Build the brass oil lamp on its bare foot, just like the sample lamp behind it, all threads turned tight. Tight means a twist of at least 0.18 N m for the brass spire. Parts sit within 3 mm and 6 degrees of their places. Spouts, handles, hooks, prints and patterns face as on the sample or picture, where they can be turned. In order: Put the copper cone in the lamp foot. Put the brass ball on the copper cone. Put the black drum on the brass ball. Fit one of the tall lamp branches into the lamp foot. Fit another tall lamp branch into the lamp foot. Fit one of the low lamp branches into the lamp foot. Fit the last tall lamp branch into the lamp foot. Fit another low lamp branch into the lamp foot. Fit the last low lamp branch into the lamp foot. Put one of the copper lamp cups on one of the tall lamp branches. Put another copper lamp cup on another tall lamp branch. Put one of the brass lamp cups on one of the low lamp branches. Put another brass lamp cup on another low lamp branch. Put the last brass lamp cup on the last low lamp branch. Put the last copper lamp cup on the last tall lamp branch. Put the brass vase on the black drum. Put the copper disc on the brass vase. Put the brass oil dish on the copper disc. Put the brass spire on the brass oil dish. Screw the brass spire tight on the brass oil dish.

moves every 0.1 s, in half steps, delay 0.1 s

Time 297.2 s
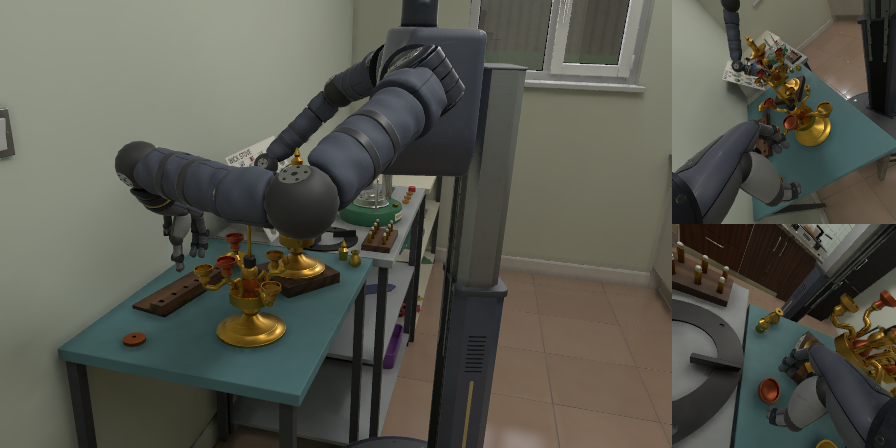C519 R472652647499600500574501433053t515513624i524581626m506581625r490540566l479540559e503546667 L435603487500600500477500403050t515486625i524421625m506420626r490459566l478460560e491554420

R500506500
hold
hold
R502510498500500498500
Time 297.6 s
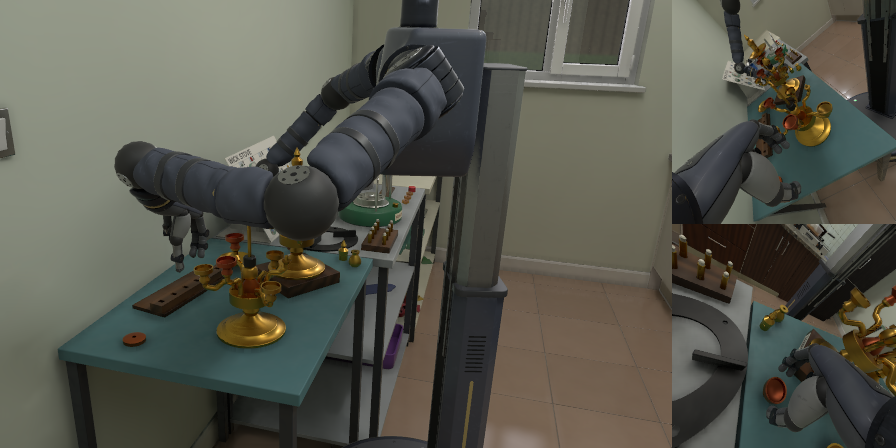C519 R472654647499600500574501433053t515513624i524581626m506581625r490540566l479540559e502547667 L435603487500600500477500403050t515486625i524421625m506420626r490459566l478460560e491555420

R502520496
R502522496
R500518498
R500510500
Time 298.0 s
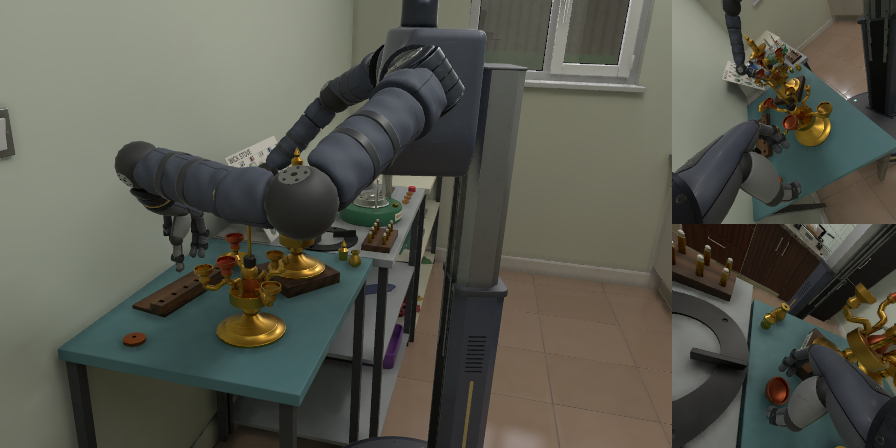C519 R473658646500600500574500433053t515513624i524581626m506581625r490540566l479540559e501550665 L435603487500600500477500403050t515486625i524421625m506420626r490459566l478460560e491555420

R500504500
hold
Rt500504500i500496500m500496500
Rt500505500i500495500m500495500
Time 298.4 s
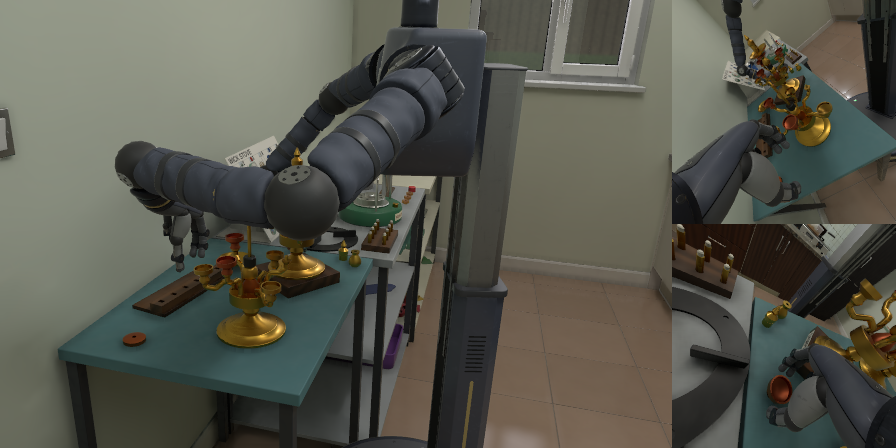C519 R472658646500600500574500433049t515515624i524579626m506579625r490540566l479540559e500550665 L435603487500600500477500403050t515486625i524421625m506420626r490459566l478460560e491555420

Ri500495500m500495500
Rt499504500i500494500m500495500
Rt499504500i500494500m500495500
Rt500504500i500494500m500495500
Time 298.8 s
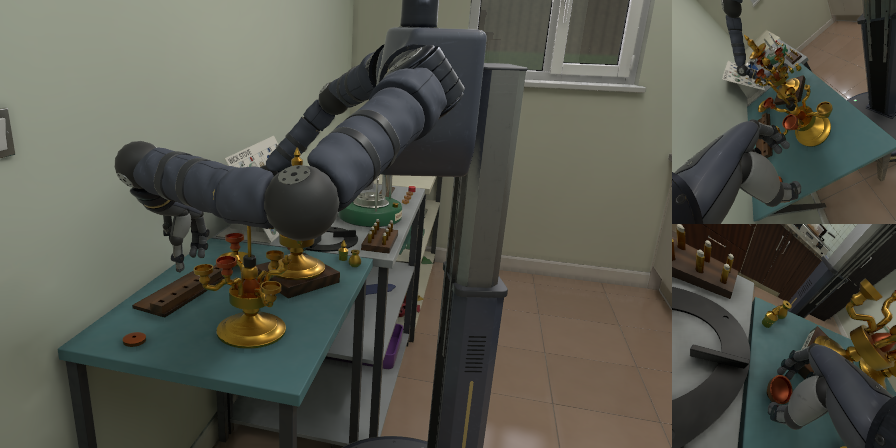C519 R473658646500600500574500433039t515519624i524572626m506573625r490540566l479540559e500550665 L435603487500600500477500403050t515486625i524421625m506420626r490459566l478460560e491555420

Rt500504500i500494500m500495500
Rt500501500i500498500m500499500
Rt501507499i499497499m500498499r500500499
Rt501513497i499495498m500496498r500500497l500500497
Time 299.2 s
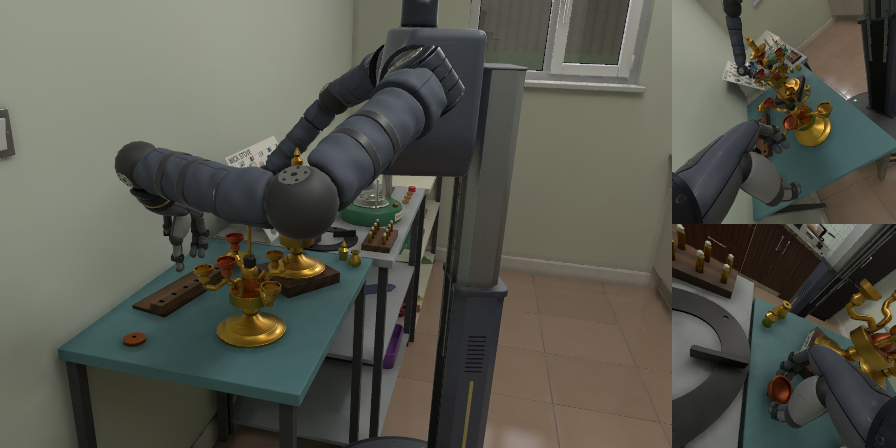C519 R473658646500600500574500433036t515519625i524570626m506571625r490540566l479540559e500550665 L435603487500600500477500403050t515486625i524421625m506420626r490459566l478460560e491555420

Rt501516497i499493498m500494498
Rt501514497r500500497
Rt501514497i499491498m500493498r500500497l501501498
Rl501501498
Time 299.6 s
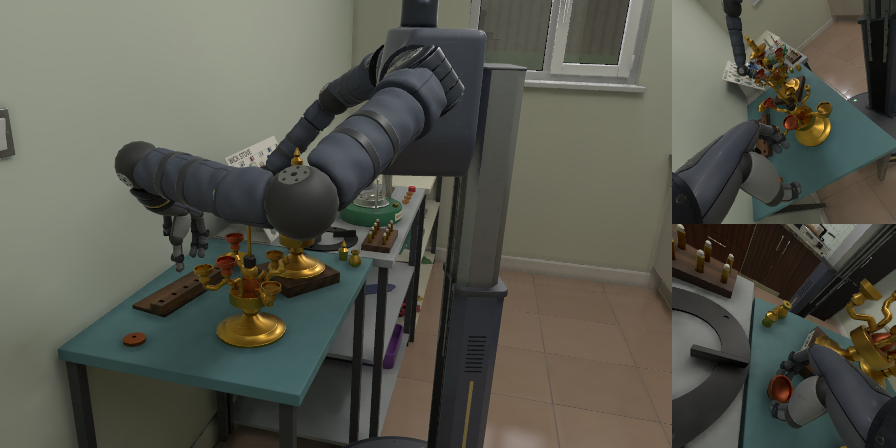C519 R472658646500600500574500433034t515521624i524570625m507571625r490540561l479540555e500550665 L435603487500600500477500403050t515486625i524421625m506420626r490459566l478460560e491555420

Rr500500497l501501498
R500496500m499493498l500500498
R500484500r500501497l500500498
R498470500
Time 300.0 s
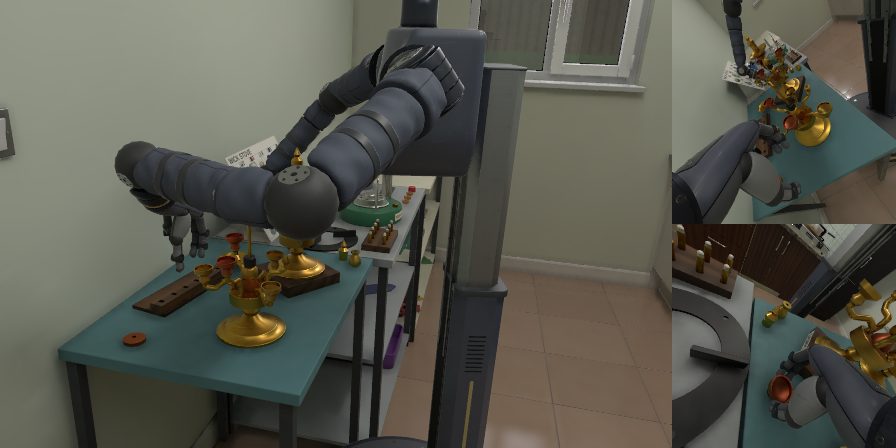C519 R472656646500600500574500433034t515521624i524570625m506571625r490541558l479541553e501549665 L435603487500600500477500403050t515486625i524421625m506420626r490459566l478460560e491555420

R492454496500496500500l500501498
R482440490500488500500r499501498
R468428480500478500500
R454420471500472500500e476470498
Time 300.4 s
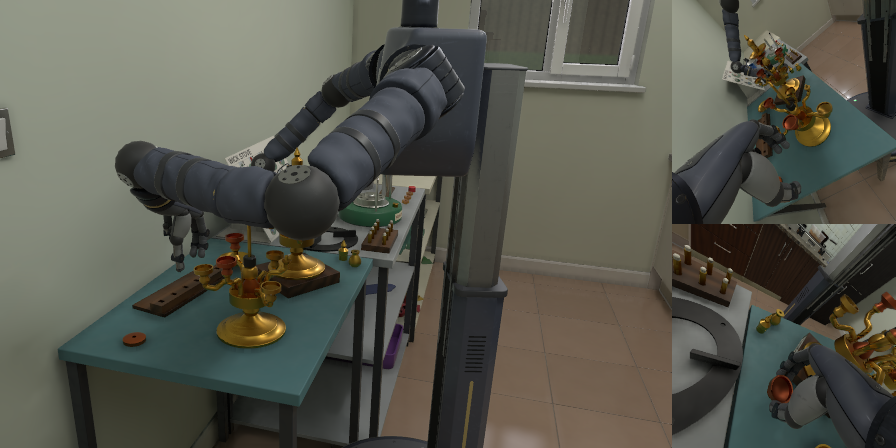C519 R469645644500600500580500440034t515521624i524570625m506571625r490542556l478542551e502544667 L435602487500600500477500403050t515486625i524421625m506420626r490459566l478460560e490555420

R446416463500468500500e468472492
R444416457500464500500e460478486
R446418455500464500500e456482482
R449420451500464498500e454482477
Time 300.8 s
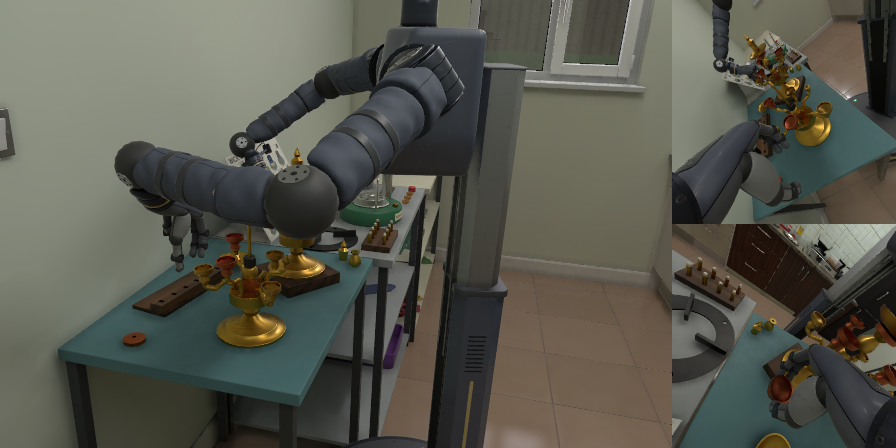C519 R456625634500600500594500465034t515521624i524569625m506571625r490542556l478542551e494538665 L435603487500600500477500403050t515486625i524421625m506420626r490459566l478460560e491554420

R453422443500464500500e450482473
R455424437500464500500
R459430430500466500500
R463436420500468500500
